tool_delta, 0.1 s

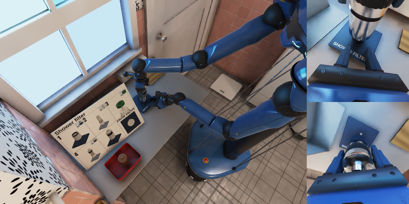R -72 906 622, 0 100 0, 11 0 99, 69. L -20 1002 604, -75 61 28, 35 0 94, 40. Base. Camera 1034, 0 86 52, 100 0 0

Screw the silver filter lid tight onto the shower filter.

R501500500500500500479 L495499503500498499500 B500500500
